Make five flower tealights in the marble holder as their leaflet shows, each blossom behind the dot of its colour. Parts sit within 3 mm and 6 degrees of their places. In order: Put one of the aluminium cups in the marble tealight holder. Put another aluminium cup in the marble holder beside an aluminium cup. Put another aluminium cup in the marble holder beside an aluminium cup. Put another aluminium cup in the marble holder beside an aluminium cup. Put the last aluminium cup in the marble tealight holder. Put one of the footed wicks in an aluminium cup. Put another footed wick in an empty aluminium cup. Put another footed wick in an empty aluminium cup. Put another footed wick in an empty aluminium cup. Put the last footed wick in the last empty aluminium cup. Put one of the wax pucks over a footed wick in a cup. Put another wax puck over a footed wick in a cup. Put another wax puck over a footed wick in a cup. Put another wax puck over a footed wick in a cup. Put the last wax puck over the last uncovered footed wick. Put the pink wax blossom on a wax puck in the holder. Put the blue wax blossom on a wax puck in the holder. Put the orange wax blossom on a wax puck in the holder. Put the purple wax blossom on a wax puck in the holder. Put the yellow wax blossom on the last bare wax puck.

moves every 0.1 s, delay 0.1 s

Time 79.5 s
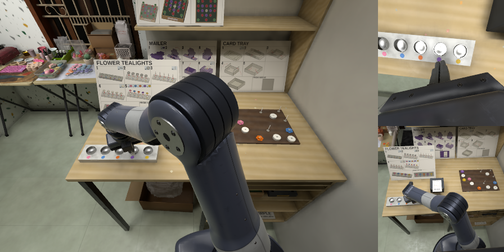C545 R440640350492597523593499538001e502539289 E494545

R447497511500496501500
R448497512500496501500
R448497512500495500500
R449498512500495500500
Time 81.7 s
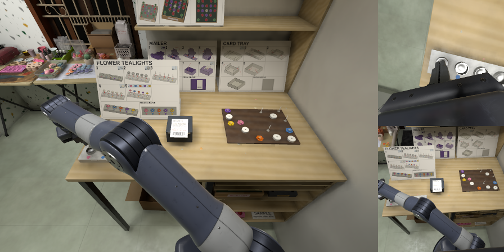C545 R393642360488597521587500550001e471572302 E494545

R502506495
R502509495
R501510497
R501508498
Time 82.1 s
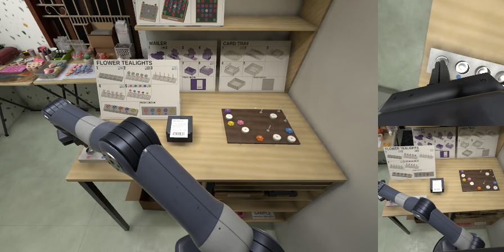C545 R394645358488597521587500550001e471571302 E494545

R501506499
R501503500
R501501500500500500515
hold
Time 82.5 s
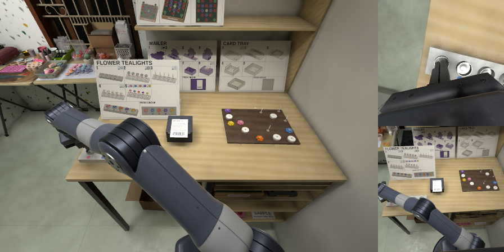C545 R394648358488597521587500550001e471572302 E494545

hold
hold
hold
hold
R502492499
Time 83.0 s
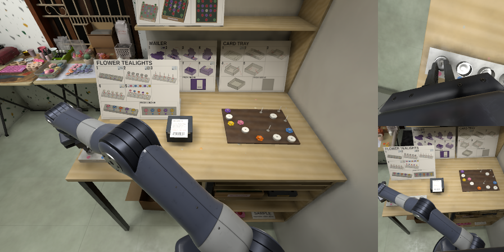C545 R394648358488597521587500550016e471572302 E494545

R503483499
R508472501500501500500
R515466502500502500500
R529472504499503500500
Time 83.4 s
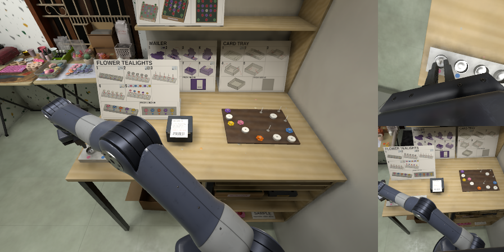C545 R395641358488597521587500549016e472569301 E494545

R541482506498503500500
R549492508498503500500
R552497508498504499500
R553499508498504499500
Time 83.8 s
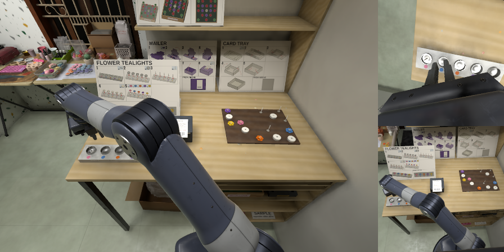C545 R411633361489597519589501545016e484557300 E494545

R553499508499504499500
R554499508499504499500
R554499508498504499500
R555499509498504499500
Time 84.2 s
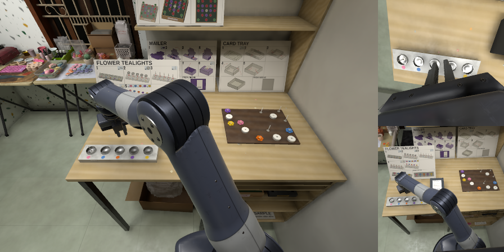C545 R434633365491598518592501540016e496547299 E494545

R553499509498503500500
R553499508498504500500
R553499508498504499500
R554499508498504499500
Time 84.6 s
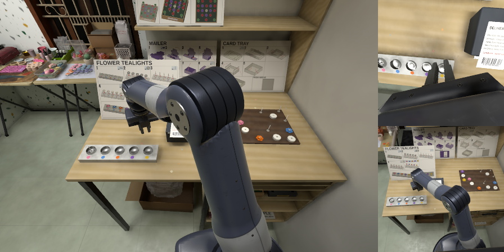C545 R457633369492599515594502534016e508541298 E494545

R554499509498504499500
R553499508499504499500
R553499508499504499500
R554499508498504499500
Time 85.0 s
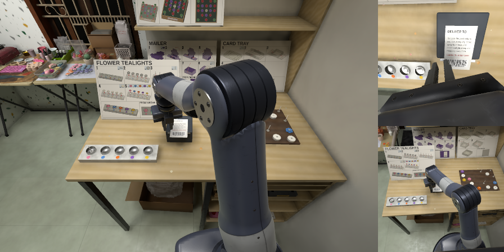C545 R480633373494599513596502529016e518538297 E494545

R554500508498503499500
R553500508498503499500
R553499509498504499500
R552499509499504499500
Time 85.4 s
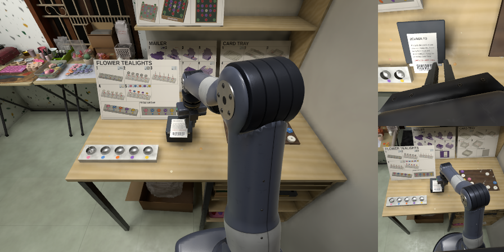C545 R504633377495599510597502524016e526537298 E494545

R553499508499504499500
R553499508498504499500
R553499508498504499500
R553500508498504499500
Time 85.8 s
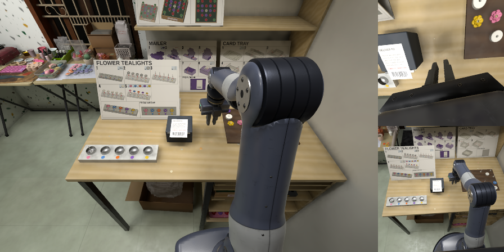C545 R527633382496600508598502518016e534538301 E494545

R554500508499504499500
R553500508499504499500
R553499508498504499500
R552499508498504499500
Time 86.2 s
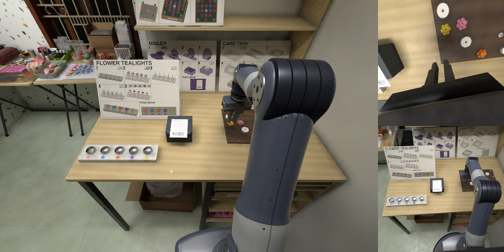C545 R550633386497600506599502512016e542540305 E494545

R553499509499504499500
R553500508499504499500
R553500508498504499500
R552501508498504499500
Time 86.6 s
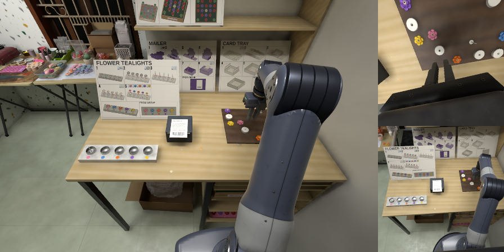C545 R573633390498600504600502506016e552546311 E494545

R550505508498504499500
R540515506499503499500
R527524503499503499500
R515523501
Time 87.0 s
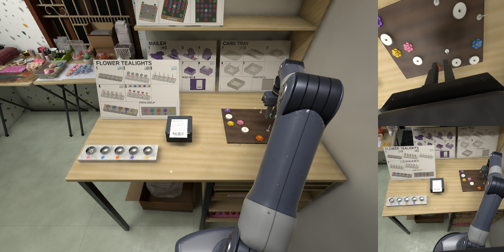C545 R594636393499600501600501500016e562555318 E494545

R505517500
R500509500
hold
hold
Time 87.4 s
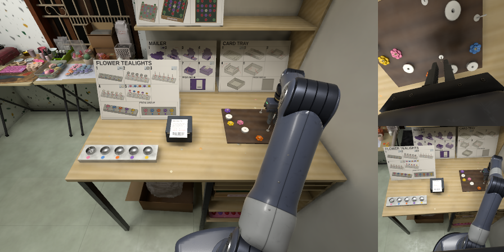C545 R598644394500600500600500499016e565559321 E494545

hold
R500499499
hold
R499499499
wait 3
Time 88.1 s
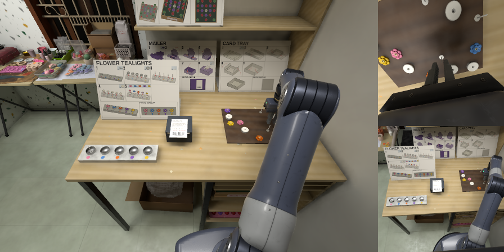C545 R597644394500600500600500499016e564558321 E494545

R500504499
R500508499
R500510499
R500511499
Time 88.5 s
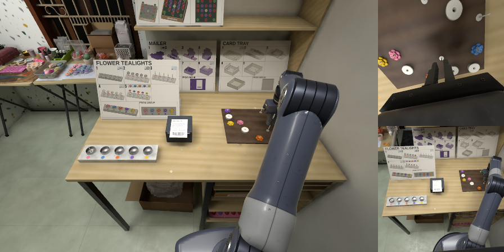C545 R598646394500600500600500499016e565559321 E494545

R500510499
R500507500
hold
R499501499
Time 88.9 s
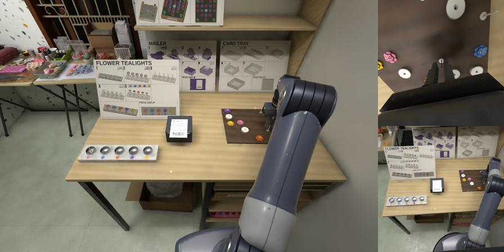C545 R598651394500600500600500499016e565560323 E494545

R500500499500500500484
R500499499
hold
hold
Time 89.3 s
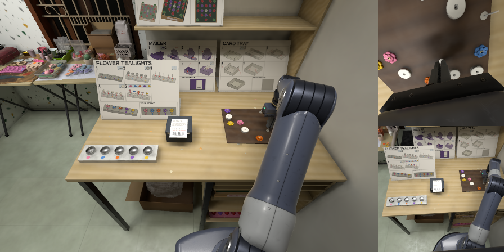C545 R598651394500600500600500499002e565561323 E494545

hold
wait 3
R499493499
R496487497
R484485492
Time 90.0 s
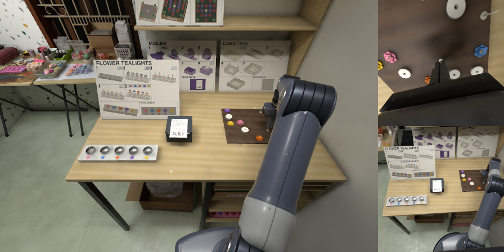C545 R597650394500600500600500499001e565560322 E494545

R471488485
R460492480
R454495477
R452496476
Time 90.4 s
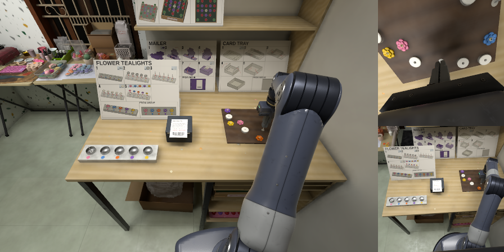C545 R586645389500600500600500498001e558552316 E494545

R452497476
R452497476
R453497477
R453497478
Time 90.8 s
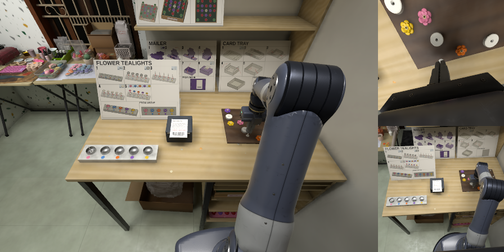C545 R565644378500600500600500498001e548542307 E494545

R451498479
R450498480
R451497481
R451497482
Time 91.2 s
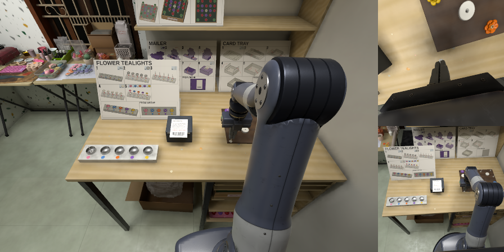C545 R544643369500600500600500498001e539537299 E494545

R451498484
R449498486
R449498487
R449497488
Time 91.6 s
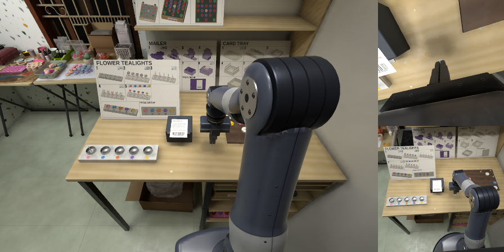C545 R522642362500600500600500498001e531535294 E494545

R449497489500499501500
R448497491
R447498493
R448498495
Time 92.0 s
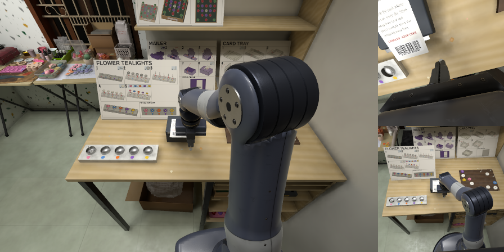C545 R499641357500600500600500499001e524535292 E494545

R448498496
R448498498
R447498499
R447497501
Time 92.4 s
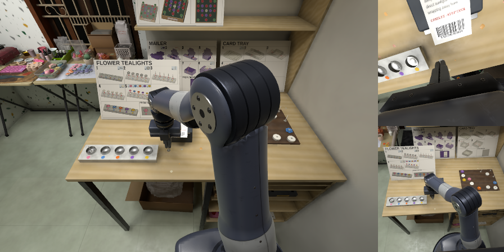C545 R476640355500600500600500499001e514537294 E494545

R448497502
R448498504
R448498505
R448498505
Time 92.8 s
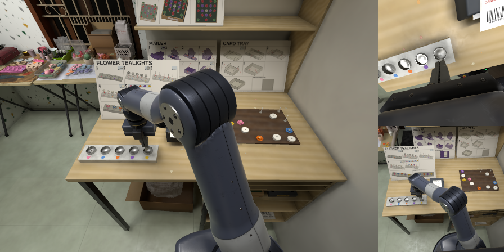C545 R453640356500600500600500499001e502544299 E494545

R449497505
R449497506
R449498506
R451501505
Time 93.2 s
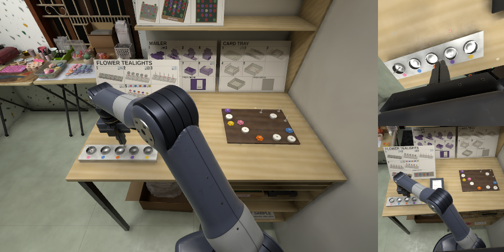C545 R429639358500600499600500499001e489555304 E494545

R456503504
R470507502
R486509501
R495505500
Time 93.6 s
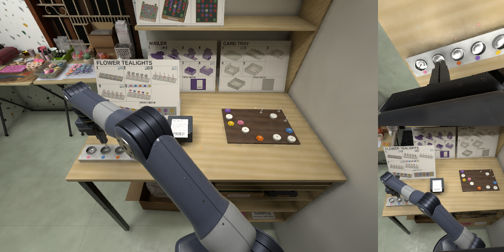C545 R411641360501600499600499499001e477570308 E494545

R499501500
hold
hold
hold
hold
